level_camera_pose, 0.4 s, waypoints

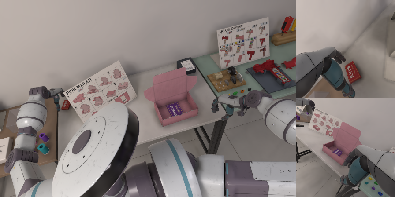R 289 966 663, -19 98 -2, -53 -9 84, 41, tips 21 27 154, 30 89 155, 5 89 154. L -755 1107 948, -6 100 -2, -5 -2 -100, 109, tips 21 7 153, 30 -123 154, 6 -123 155. Base. Camera 2029, -8 77 64, 99 11 0
R572741416481598498447491584041t500500500i500500500m500500500 L311777487494600498495498400109t500500500i500500500m500500500 B500500500

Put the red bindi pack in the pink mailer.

R572742416481598498447492585041 L315786491494600498495498400109 B499499500
